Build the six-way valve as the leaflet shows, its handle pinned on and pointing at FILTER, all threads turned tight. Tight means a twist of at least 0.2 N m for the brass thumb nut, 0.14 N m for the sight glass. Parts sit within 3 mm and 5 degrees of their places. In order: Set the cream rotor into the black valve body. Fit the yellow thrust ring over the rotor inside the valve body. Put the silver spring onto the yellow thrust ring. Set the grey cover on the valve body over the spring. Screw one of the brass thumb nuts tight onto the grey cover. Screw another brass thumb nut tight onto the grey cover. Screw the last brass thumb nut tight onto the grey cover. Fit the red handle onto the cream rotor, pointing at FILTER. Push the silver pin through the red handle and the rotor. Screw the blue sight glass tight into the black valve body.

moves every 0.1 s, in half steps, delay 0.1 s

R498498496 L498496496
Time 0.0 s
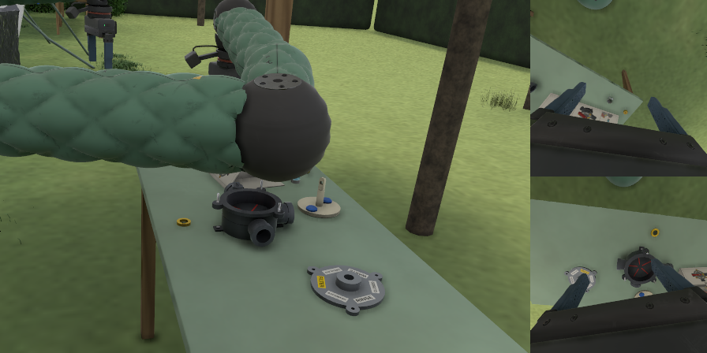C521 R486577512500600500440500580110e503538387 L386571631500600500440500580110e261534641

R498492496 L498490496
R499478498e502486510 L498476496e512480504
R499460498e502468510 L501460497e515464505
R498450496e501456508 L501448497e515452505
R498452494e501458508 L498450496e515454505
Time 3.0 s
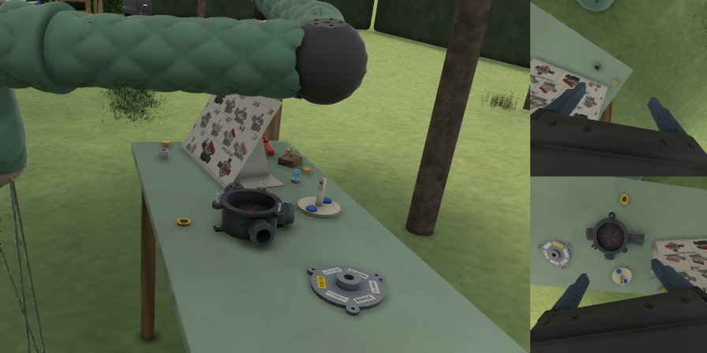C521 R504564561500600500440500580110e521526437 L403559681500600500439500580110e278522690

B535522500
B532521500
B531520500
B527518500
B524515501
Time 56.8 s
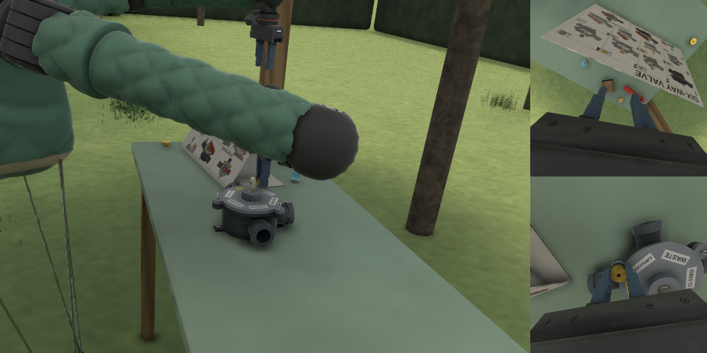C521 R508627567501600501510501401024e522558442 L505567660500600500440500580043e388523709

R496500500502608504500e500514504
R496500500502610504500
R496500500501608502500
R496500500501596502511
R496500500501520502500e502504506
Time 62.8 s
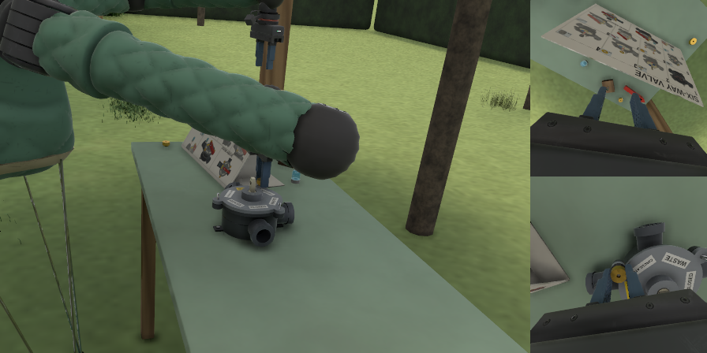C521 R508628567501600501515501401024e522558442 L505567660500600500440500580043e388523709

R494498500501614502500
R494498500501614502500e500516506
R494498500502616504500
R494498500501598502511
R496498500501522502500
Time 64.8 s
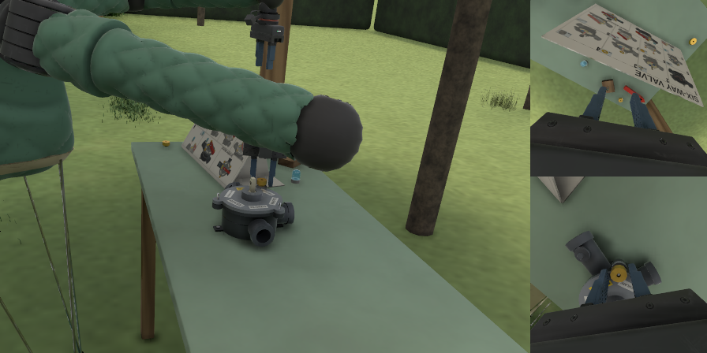C521 R508628567500600501597500523035e523553443 L505567660500600500440500580043e388523709

R497496499502384499500
R496498500500386500500
R498496501499384498500e507492517
R498496501499386498500
R498496501499388498500
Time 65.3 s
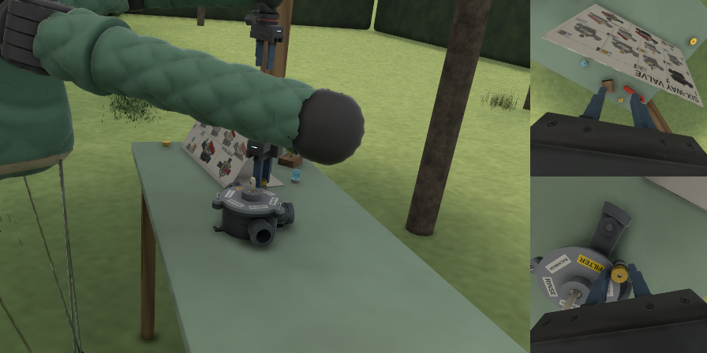C521 R508628567500600501529499596035e524550443 L505567660500600500440500580043e388523709

R496496502499388498500e507488512
R496498500499384498500
R497498499499386498500
R497498499500384500500
R498496501500388500500e505494513
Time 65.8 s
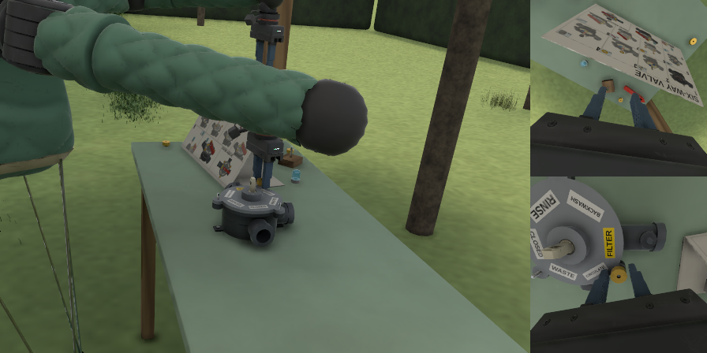C521 R508628567500600501434500575035e524547444 L505567660500600500440500580043e388523709

R498496501499386498500
R498496501501392497500
R496496500499432498500e505494513
R497498499500472500500
hold
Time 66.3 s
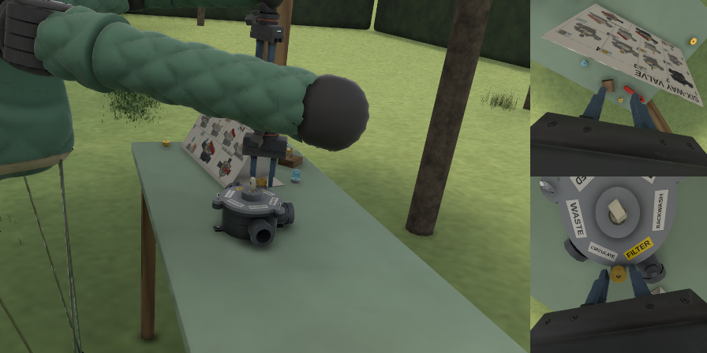C521 R508628567500600501400500503035e525545444 L505567660500600500440500580043e388523709

hold
R496496502500548500482
R496496502500592500500
R496498502500614500500e503512512
R497498499500614500500
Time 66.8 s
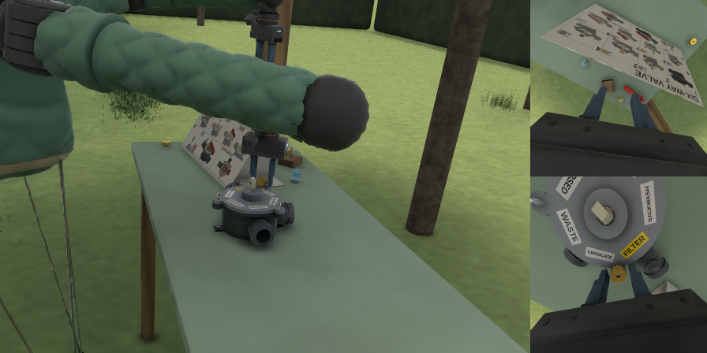C521 R508628567500600501410500543025e524547444 L505567660500600500440500580043e388523709

R496498500501612502500
R496498500499614503500
R496498500501614502492e501514508
R496498500501616502500
R496498500501616502500e501512508
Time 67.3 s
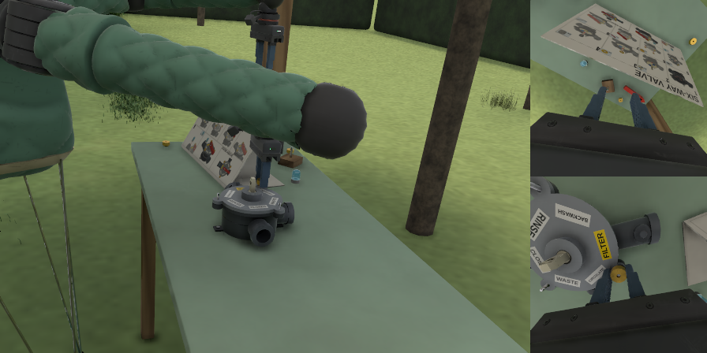C521 R508628567500600501489499599025e524549443 L505567660500600500440500580043e388523709

R497498499501616502500
R497498499501612502500
R497498499500612500500e501512508
R497498499498614501500
R496498500499612503500
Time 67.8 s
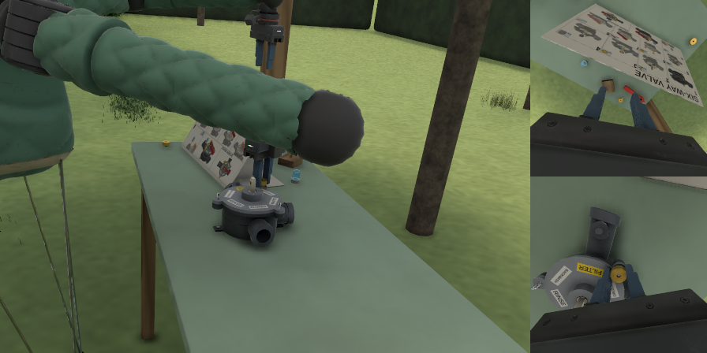C521 R508628567500600501580499560025e523552443 L504567660500600500440500580043e388523709

R496498500501616502500e500514506
R496498500501616502500
R496498500499616503500
R496498500499612503500e501514508
R496498500500614500500
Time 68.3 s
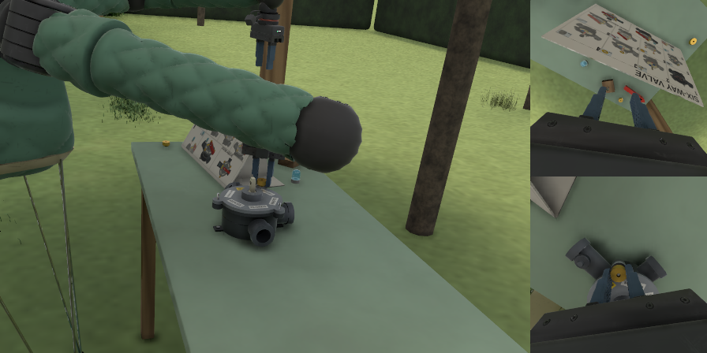C521 R508628567500600501592501462024e523555442 L505567660500600500440500580043e388523709

R496498500501614502500
R496498500501614502500e500514506
R496498500501612502500
R496498500501612502500
R496498500501614502500
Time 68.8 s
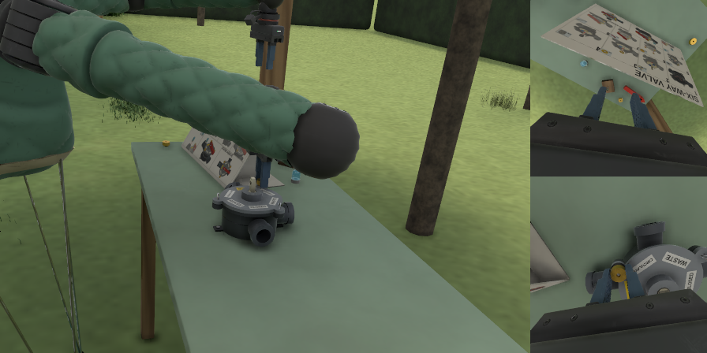C521 R508628567501600501516501401024e522558442 L505567660500600500440500580043e388523709

R496498500501616502500e500514506
R497498499501614502500
R497498499501614502500
R497498499501598502511e500514506
R497498499501522502500
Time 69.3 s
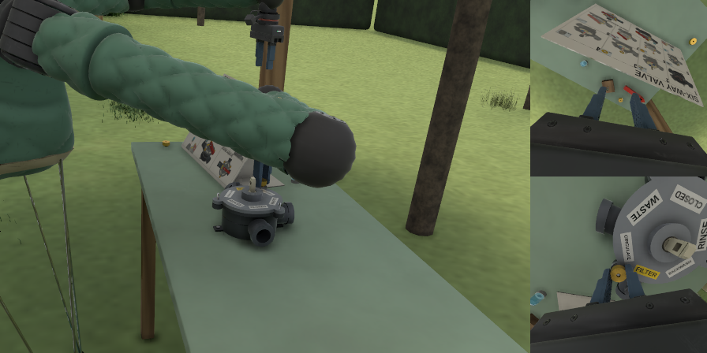C521 R508628567501600501423501436024e521561441 L504567660500600500440500580043e388523709

R496498500500440500500
R496498500500396500500e506492509
R498496501499386498500
R498496501499384498500
R496496502499388498500e506492510
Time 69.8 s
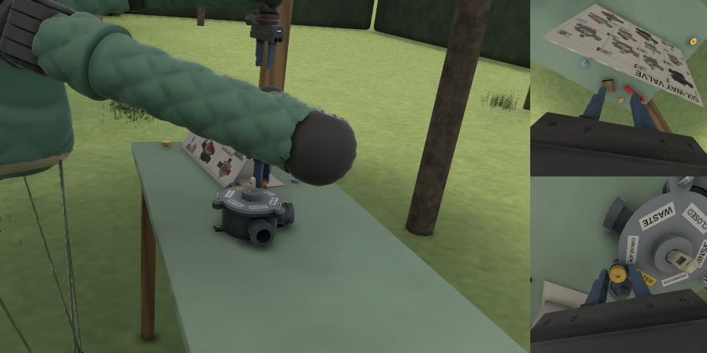C521 R508628567500600501474501403035e522559442 L505567660500600500440500580043e388523709

R496496500499384498500
R497496499499388498500
R497498499500386500500e506488510
R498498501500388500500
R498496501501384497500
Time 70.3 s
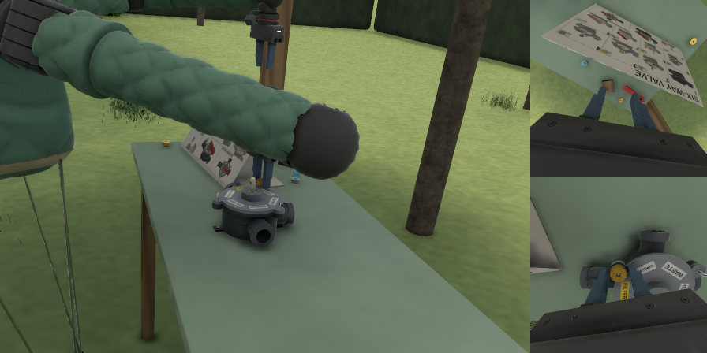C521 R508628567500600501570501429035e523555442 L505567660500600500440500580043e388523709

R496496502501386497500
R498496501499386498500e506492510
R498496501499388498500
R497498499500388500500
R496496500500384500500e506488510
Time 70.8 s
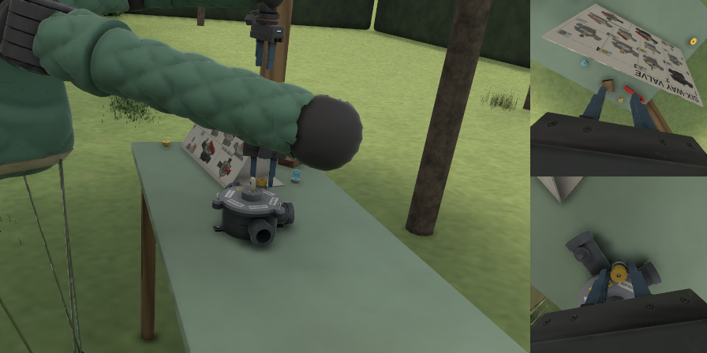C521 R508628567500600501597500523035e523553442 L505567660500600500440500580043e388523709

R496496502499386498500
R496496502499384498500
R497498499499386498500
R497498499500386500500e506490509
R497498499500384500500
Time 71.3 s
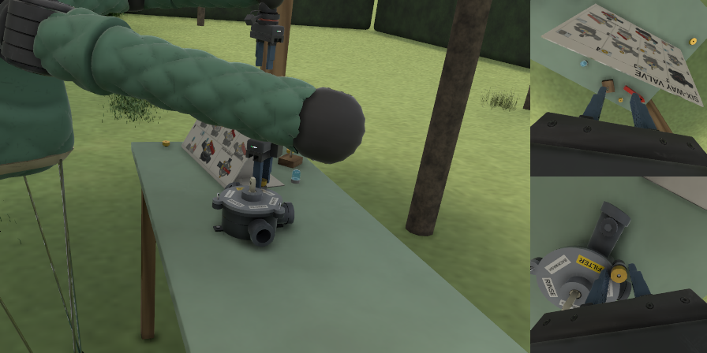C521 R508628567500600501530499595035e524550443 L505567660500600500440500580043e388523709

R498496501499386498500
R496496502499386498500
R496496502499386498500e507488512
R498496501500386500500
R498496501500386500500
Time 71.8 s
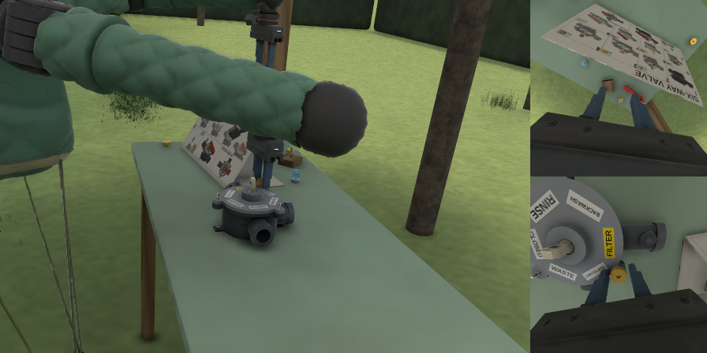C521 R508628567500600501434500575035e525547444 L505567660500600500440500580043e388523709

R497498499501386497500
R497498499501394497500e505492511
R497496499499432498500
hold
R496498502500496500500
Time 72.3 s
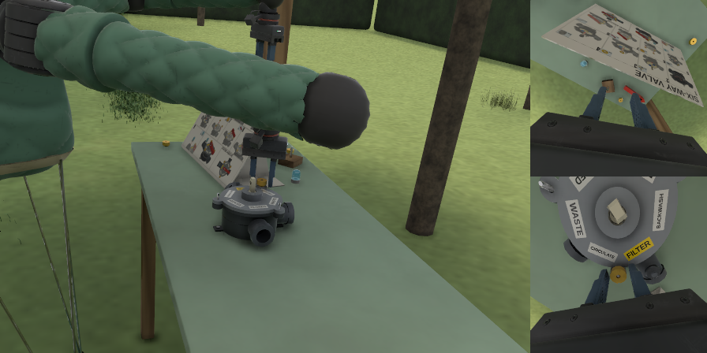C521 R508628567500600501400500503035e525545444 L505567660500600500440500580043e388523709

hold
R497498499500508500482
R497496499500546500500
R497496499500588500500
R496496502500610500500e503510507
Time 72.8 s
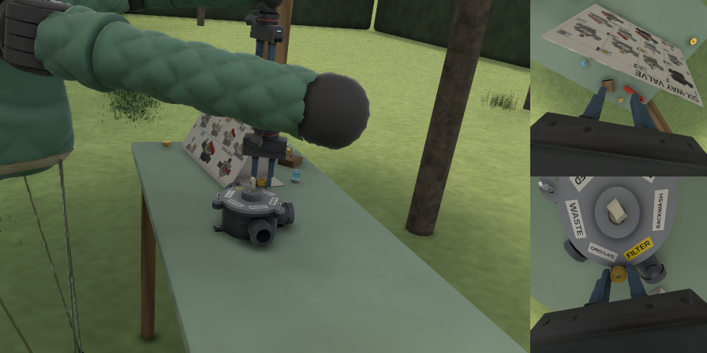C521 R508628567500600501403500523024e525546444 L505567660500600500440500580043e388523709

R496496502501614502500
R496496502501612502492
R498496501501614502500
R497496499501616502500e500514506
R497496499503616501500
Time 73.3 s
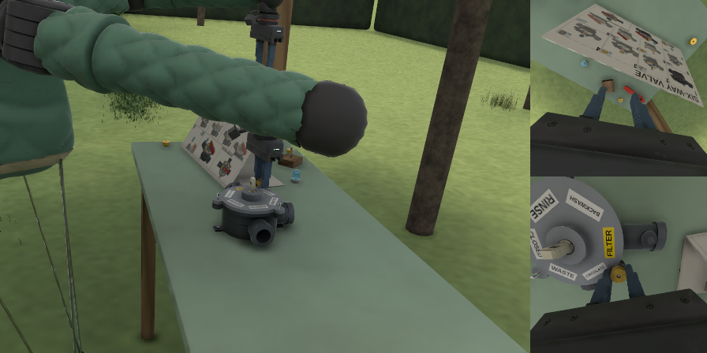C521 R508628567501600500470500595024e524549444 L505567660500600500440500580043e388523709

R497496499503612501500
R497496499503612501500e500510506
R497496499503614501500
R497496499503616501500
R497496499503616501500
